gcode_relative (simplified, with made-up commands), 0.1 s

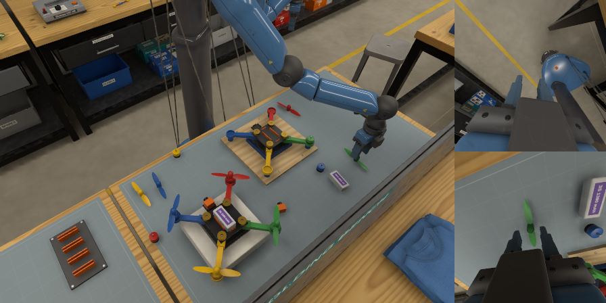R 628 -172 846, 0 0 -100, -61 -79 0, 41. L 191 480 910, 0 0 -100, 18 -98 0, 33. Base. Camera 437 -993 1720, -23 58 -78, 93 38 0

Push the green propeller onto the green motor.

T1 G91 G1 X0.8 Y-0.3 Z-7.4
